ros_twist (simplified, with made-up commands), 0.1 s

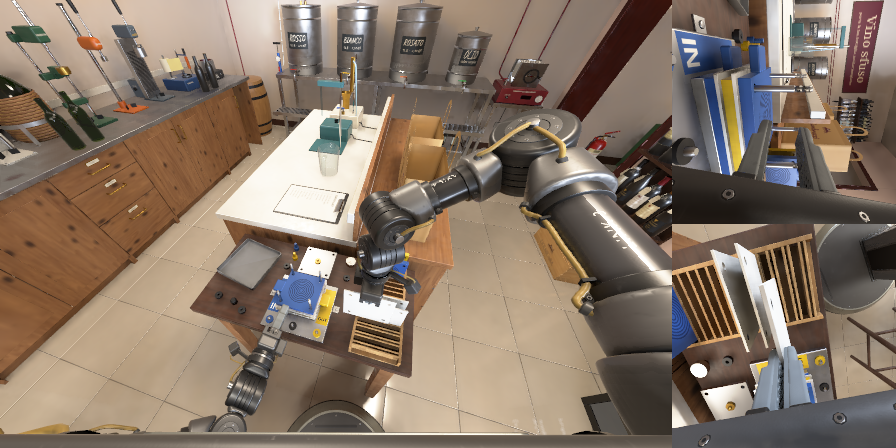R 405 -88 1053, 0 0 -100, -97 26 0, 3. L 415 159 939, 96 -26 -8, 1 -25 97, 26. Base. Head 0 46. Camera 130 0 1617, 70 0 -72, 0 -100 0

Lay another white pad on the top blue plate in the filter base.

right_twist: {linear: {x: 0.065, y: 0.182, z: 0.151}, angular: {x: -0.01, y: 0.00, z: 0.30}}
right_gripper: {position: 0.000}
left_twist: {linear: {x: -0.010, y: -0.010, z: 0.126}, angular: {x: 1.20, y: -0.38, z: -0.03}}
left_gripper: {position: 0.026}
cmd_vel: {linear: {x: 0.000, y: 0.000}, angular: {z: 0.00}}
head: {pan: 0.00, tilt: 0.00}
